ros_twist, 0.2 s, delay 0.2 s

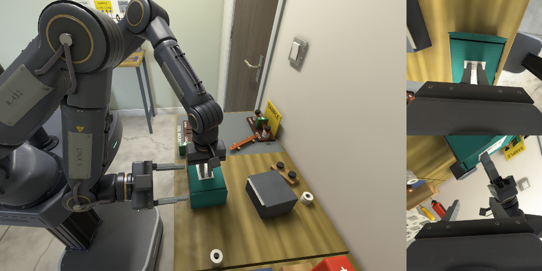R 459 -137 170, 94 30 -18, -19 88 44, 70. L 521 -40 91, 3 1 -100, -98 -21 -3, 12. Base. Camera 526 -431 579, -3 77 -64, 100 6 1

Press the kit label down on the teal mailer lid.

right_twist: {linear: {x: 0.002, y: -0.001, z: -0.001}, angular: {x: 0.00, y: 0.00, z: 0.00}}
right_gripper: {position: 0.070}
left_twist: {linear: {x: 0.002, y: 0.001, z: 0.061}, angular: {x: 0.00, y: 0.00, z: 0.00}}
left_gripper: {position: 0.012}
cmd_vel: {linear: {x: 0.000, y: 0.000}, angular: {z: 0.00}}
